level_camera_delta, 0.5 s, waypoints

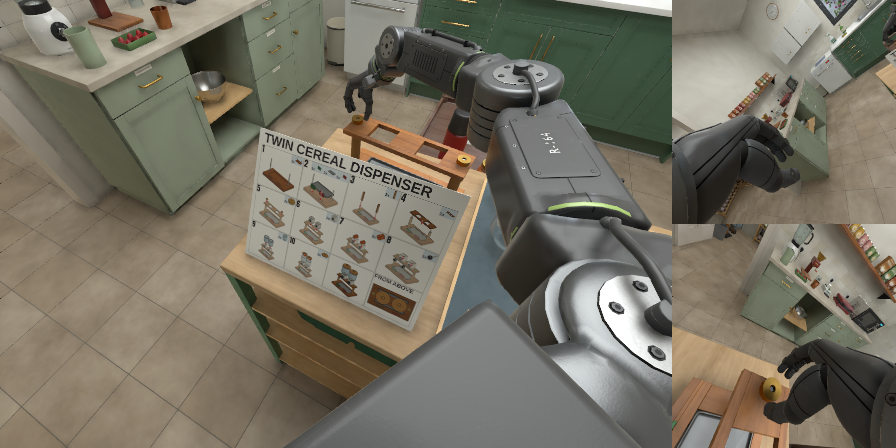R 57 435 694, 2 100 -2, -65 2 76, 40, tips 13 13 104, 19 65 105, 5 66 105, -8 33 56, -18 32 50. L -556 180 185, -10 93 36, 1 36 -93, 16, tips 13 -25 105, 20 -53 105, 5 -54 106, -8 -34 55, -18 -33 50. Base. Head -33 52. Camera 636, 0 79 61, 100 0 0

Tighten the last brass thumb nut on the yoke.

R499520500502481502499t500500500i500500500m500500500r500500500l500500500 L499500500500500500501t500500500i500500500m500500500r500500500l500500500 B500500500
